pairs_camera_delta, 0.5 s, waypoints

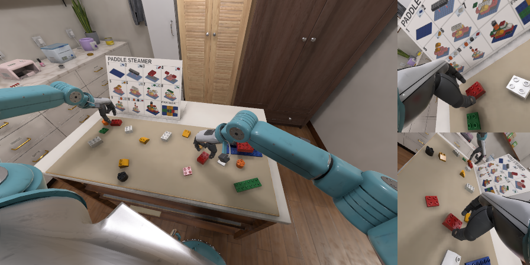R 23 79 531, 0 68 73, -80 -44 41, 27, tips 15 18 124, 16 76 125, 6 44 74. L -443 -79 675, 0 68 73, 0 73 -68, 27, tips 16 -18 125, 15 -76 126, 6 -44 74. Base. Head 27 47. Camera 497, 0 -68 -73

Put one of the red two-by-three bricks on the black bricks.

R: position x=-1 y=+16 z=+17 grip=-8 thumb thumb_x=+0 thumb_y=+6 thumb_z=+0 index index_x=+0 index_y=-5 index_z=+0 middle middle_x=+0 middle_y=+0 middle_z=+0 | L: rotation rx=+0.0 ry=-0.1 rz=+0.0 grip=-1 thumb thumb_x=+0 thumb_y=+0 thumb_z=+0 index index_x=+0 index_y=+0 index_z=-1 middle middle_x=+0 middle_y=+0 middle_z=+0 | base forward=+0 left=+0 turn_left=+0.0 | head pan=-0.1 tilt=+0.0
